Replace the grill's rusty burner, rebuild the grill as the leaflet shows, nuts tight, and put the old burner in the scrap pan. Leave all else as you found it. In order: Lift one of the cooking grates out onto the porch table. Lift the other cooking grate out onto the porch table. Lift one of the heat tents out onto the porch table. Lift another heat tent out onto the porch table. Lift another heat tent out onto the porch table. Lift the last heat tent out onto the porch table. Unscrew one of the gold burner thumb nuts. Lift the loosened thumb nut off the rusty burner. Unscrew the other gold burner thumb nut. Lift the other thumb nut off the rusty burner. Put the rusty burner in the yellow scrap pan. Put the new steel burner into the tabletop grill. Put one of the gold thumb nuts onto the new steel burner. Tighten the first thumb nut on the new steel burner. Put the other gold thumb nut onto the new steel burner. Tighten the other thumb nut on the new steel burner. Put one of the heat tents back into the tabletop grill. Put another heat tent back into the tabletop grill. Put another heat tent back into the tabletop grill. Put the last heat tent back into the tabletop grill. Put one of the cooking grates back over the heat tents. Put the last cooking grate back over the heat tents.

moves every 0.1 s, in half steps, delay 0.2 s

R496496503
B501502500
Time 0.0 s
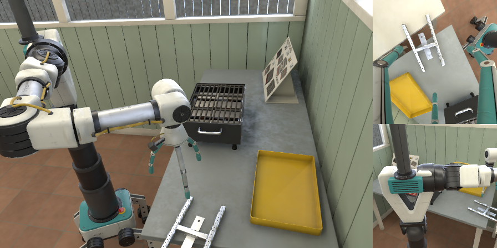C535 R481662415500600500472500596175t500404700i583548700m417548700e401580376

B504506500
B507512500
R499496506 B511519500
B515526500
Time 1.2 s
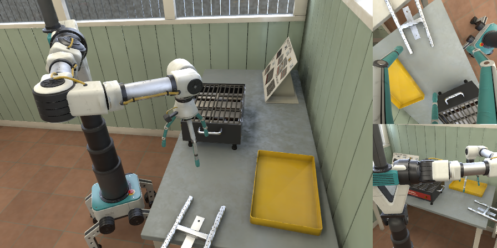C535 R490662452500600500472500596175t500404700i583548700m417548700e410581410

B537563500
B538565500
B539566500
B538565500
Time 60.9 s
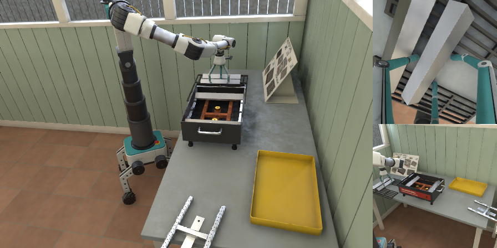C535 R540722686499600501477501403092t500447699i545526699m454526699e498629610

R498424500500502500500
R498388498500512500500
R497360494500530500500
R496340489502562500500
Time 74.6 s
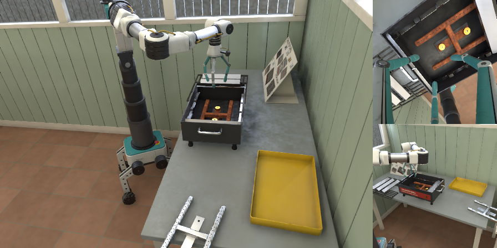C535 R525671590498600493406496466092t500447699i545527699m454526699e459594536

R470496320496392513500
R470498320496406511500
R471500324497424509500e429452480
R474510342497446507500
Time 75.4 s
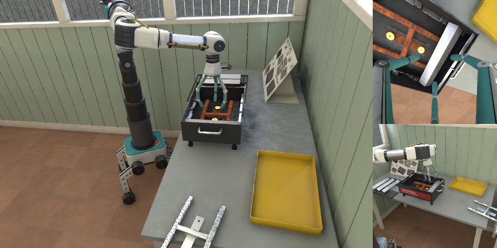C535 R518673536497599487475487404092t500447699i545527699m454526699e435578526

R497520492
hold
hold
hold
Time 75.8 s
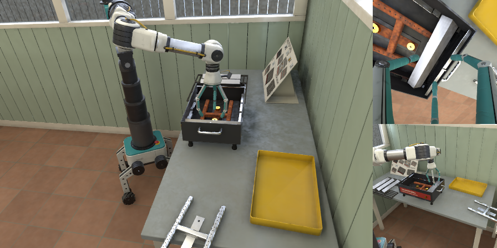C535 R517679529497599487478487403092t500447699i545527699m454526699e435577526

hold
R493512505
R489530506
R489556506
R492572503
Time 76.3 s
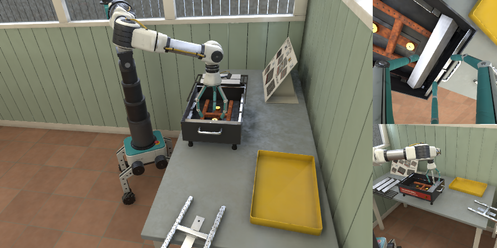C535 R516680529497599487478486403092t500447699i545527699m454526699e435577526

R494574503
R496564503
R496548501
R496536501
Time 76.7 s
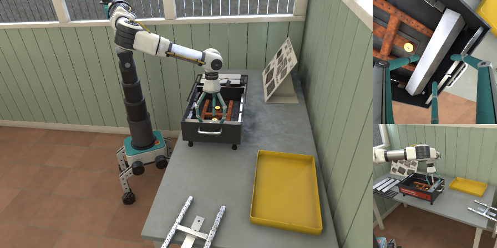C535 R515690529496599487478486403092t500447699i545527699m454526699e437580526

R496520499508500497500
R495508497515500495500
R495498495515500495500
hold
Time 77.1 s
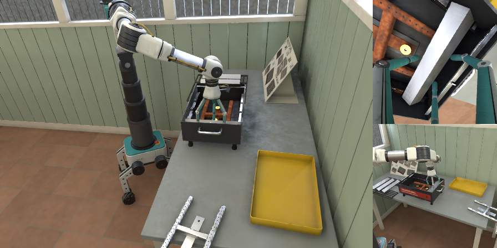C535 R515697529497599487478487403092t500447699i545526699m454526699e439582527

hold
R498498498t500503500i497500500m503500500
Rt500509500i492497500m508497500
Rt500512500i489496500m511496500
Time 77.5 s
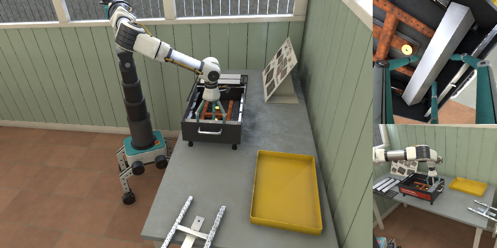C535 R515697529498600494478493403091t500447699i545524699m454524699e438580527

Rt500501500i498501500m502501500
Rt500507499i494496499m505496499
Rt500514498i487491498m513491498
Rt500518497i482488496m518487496
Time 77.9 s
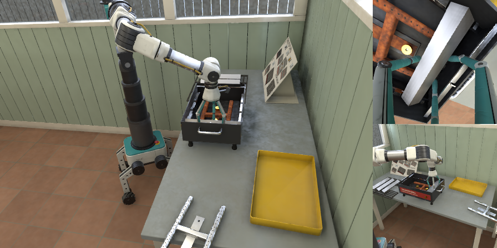C535 R515697529499600494478494403079t500452700i539522700m461523700e438580527

Rt500518497i485488497m514488497
Rt500522497i487486497m512486497
Rt500521497i489485497m510485497
Ri490484497m509484497
hold
Ri491484497m508484497
Ri492484497m507484498
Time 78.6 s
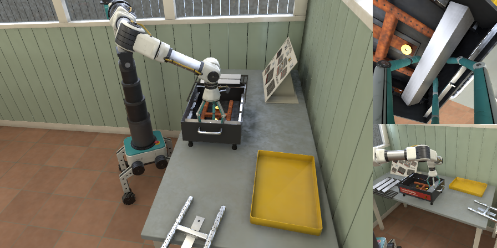C535 R515697529499600494478494403069t500453699i532520699m468520698e438580526

hold
Ri493484497m506484498
hold
R496494503i494483498m505483498
R496482503
R496462503
R498432502
R499404504i483490496m517490496
R499384508
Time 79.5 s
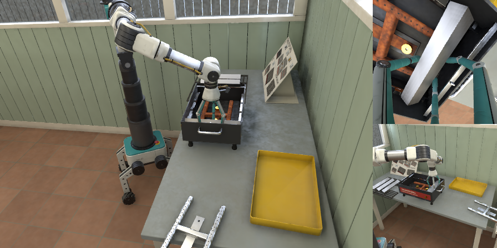C535 R515695529498600494478494403069t500452699i532519699m467519699e437580526

R500378520e471482495
R503392552e487490498
R510414588e502506500
R515442627
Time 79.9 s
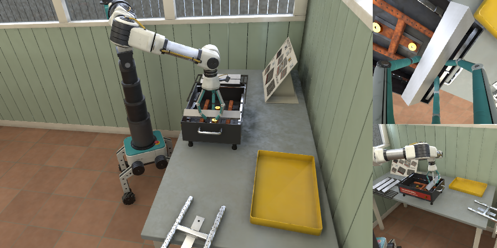C535 R515680529499600494478494403062t500454699i525521698m474521698e433575526

R520466657
R521482675
R522492683
R523496685
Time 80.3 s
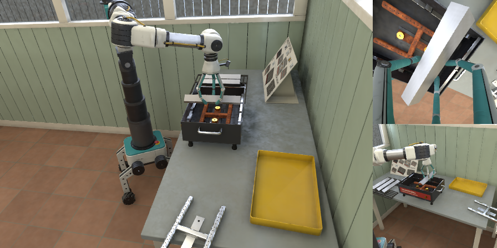C535 R518670545499600494478494403062t500454699i525521698m474521698e434577526

R523496685
R521496685
R521494685502500500500e610570560
R520494683
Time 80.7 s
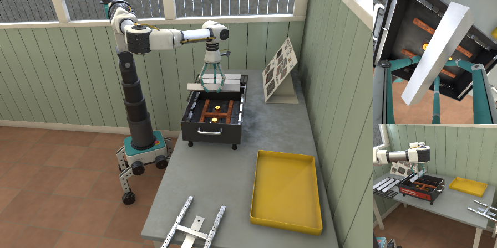C535 R521669573498600494478494403062t500454699i525521698m475521698e448587530

R520494683
R522496683
R523496685
R520502683
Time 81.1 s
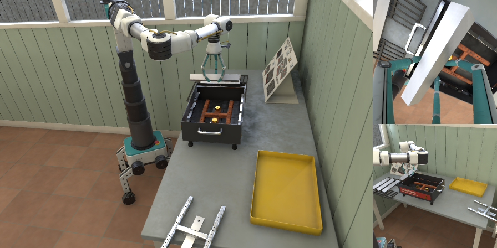C535 R525669598498600494478494403062t500454699i525521698m475521698e466598540

R519512677
R515542654
R512574626
R507614584
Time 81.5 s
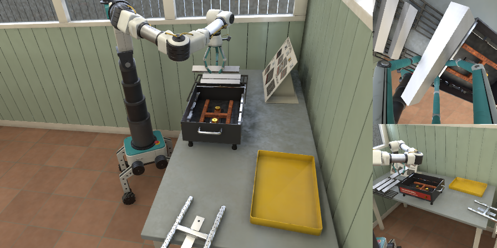C535 R529670629498600495478494403062t500454699i525521698m475521698e484607559

R503644548
R500656522
R497652507
R496628503
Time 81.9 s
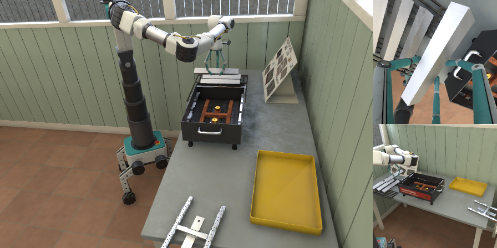C535 R531685646498600494478494403062t500454699i525521698m475521698e490616572

R496598501
R496558501
hold
R496508501
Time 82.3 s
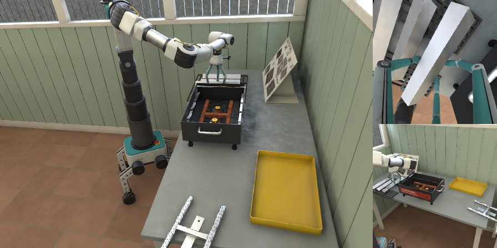C535 R531705646498600494478494403062t500454699i525521698m475521698e488624574

hold
hold
hold
R499514504
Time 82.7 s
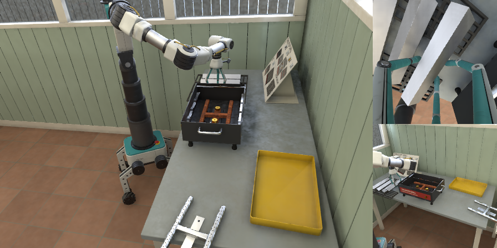C535 R531711646498600495478494403062t500454699i525521698m475521698e487625574

R499532506500498500500
R499544506
R499546504
R496540503
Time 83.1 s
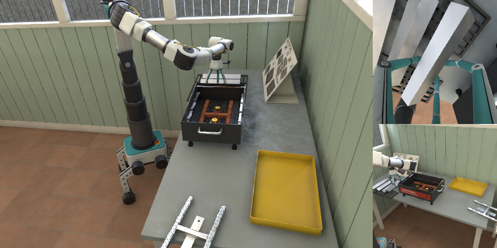C535 R531714647498600495478495403062t500454699i525521698m475521698e487626575

R496532503
R496520503
R498510500i491489497m509489497
Rt500514499i498493499m502493499
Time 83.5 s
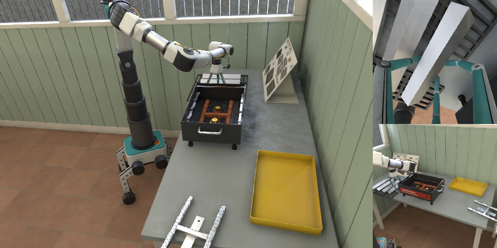C535 R531720647498600495479494402062t500454699i525521698m475521698e487629577

Rt500503500i510500501m490500501
Rt500495500i519505501m482505501
Rt500494500i520505501m481505501
Rt500494500i515504500m486503500
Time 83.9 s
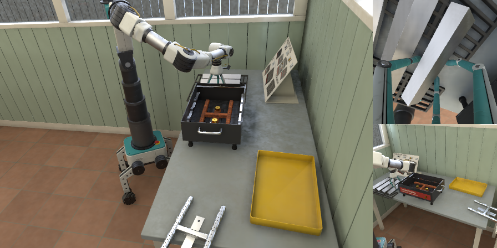C535 R531721647498600495479495402069t500453699i530523699m470523699e486629577

Rt500498500i504501500m495501500
Rm500499500
Ri498499500m502500500
hold
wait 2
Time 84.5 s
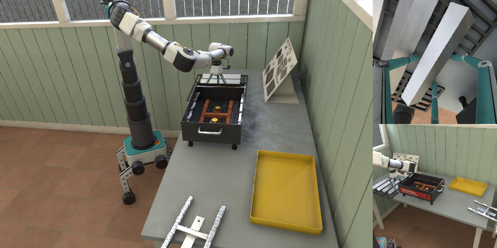C535 R531721647498600495479495402092t500447699i546526699m454527699e486629577

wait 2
R498496502
R498486502
R498470502
R498446502
R498420500t500503500i497499500m502498500
R496386503t500509500i493496500m507495500
R496356501502500500500t500512500i490494500m510494500
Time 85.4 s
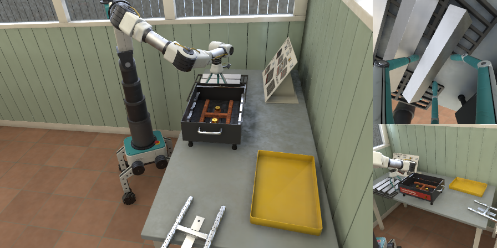C535 R531718647498600495479495402092t500447699i545526699m455527699e487628576

R498334500506500499500t500512500i490494500m511494500
R496324499508500499500t500512500i490494500m510494500
R498334498508500499500t500511500i490494500m510494500
R496358499506500499500t500511500i490494500m510494500
